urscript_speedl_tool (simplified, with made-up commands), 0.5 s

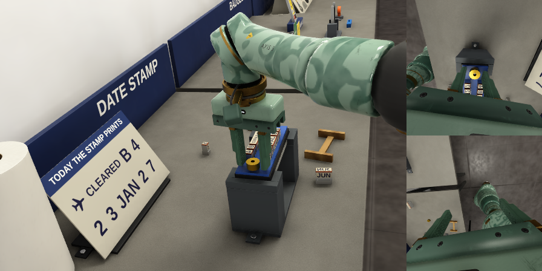R 552 171 1123, 1 100 0, 98 -1 -21, 110. L 33 385 613, 1 100 2, -86 0 51, 35. Base. Camera 535, -7 47 88, 99 14 0

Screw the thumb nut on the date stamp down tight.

right: speedl(in_tool([0.000, 0.000, 0.000, 0.00, 0.00, 0.00]), a=5)
right: rq_move(0)
left: speedl(in_tool([-0.001, 0.000, 0.001, 0.00, 0.01, 0.14]), a=5)
left: rq_move(224)
set_base([0.000, 0.000, 0.000])
